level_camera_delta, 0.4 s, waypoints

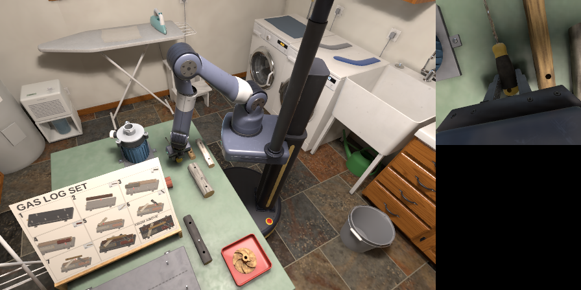R -166 928 761, -15 95 27, 87 0 49, 33. Base. Camera 1724, 3 74 68, 100 -5 0

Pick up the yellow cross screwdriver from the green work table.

R495469498487504494468 B500500500
